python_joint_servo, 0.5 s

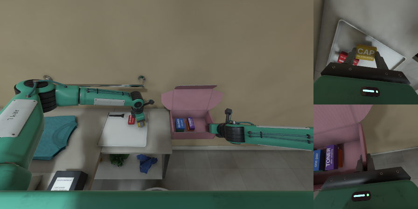R joints 85 69 -123 127 15 -54 93, 516 -332 84, 66 0 -76, 0 -100 0, 9. L joints 84 27 -112 94 82 -66 -1, 574 107 42, 0 -1 -100, -95 -33 0, 58. Torso joints 692. Base. Head 0 47. Camera 136 -2 683, 68 0 -73, 0 -100 0
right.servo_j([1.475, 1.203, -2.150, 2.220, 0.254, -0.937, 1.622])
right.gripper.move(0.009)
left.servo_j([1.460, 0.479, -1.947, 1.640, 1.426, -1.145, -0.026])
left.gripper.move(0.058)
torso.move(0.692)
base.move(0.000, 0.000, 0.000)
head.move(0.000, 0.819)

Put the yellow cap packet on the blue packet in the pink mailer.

right.servo_j([1.471, 1.208, -2.149, 2.219, 0.246, -0.925, 1.630])
right.gripper.move(0.000)
left.servo_j([1.592, 0.418, -1.880, 1.764, 1.524, -1.264, -0.022])
left.gripper.move(0.048)
torso.move(0.694)
